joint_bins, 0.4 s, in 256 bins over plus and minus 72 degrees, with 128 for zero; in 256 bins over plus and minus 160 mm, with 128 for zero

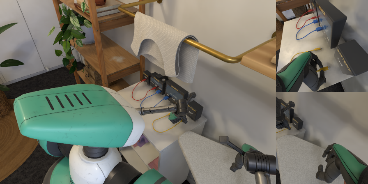R joints 100 102 -70 129 90 -68 33, 432 -343 203, 0 15 -99, 100 0 0, 15, tips 17 25 106, 17 68 108, 7 43 74, -10 40 66, -21 39 59. L joints 72 2 -58 72 25 -105 139, 617 -27 32, 30 -38 -88, -18 -92 34, 1, tips 15 -34 107, 19 -55 108, 6 -45 62, -10 -43 56, -22 -42 51. Torso joints 185. Base. Camera -75 -315 868, 56 51 -65, 66 -75 -2

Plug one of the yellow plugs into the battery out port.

128 128 128 128 128 128 128 40 128 128 128 128 128 128 128 128 128 128 128 128 128 128 128 140 119 124 102 138 134 125 0 129 128 127 129 129 127 128 128 128 128 128 128 128 128 128 128 128 128 128
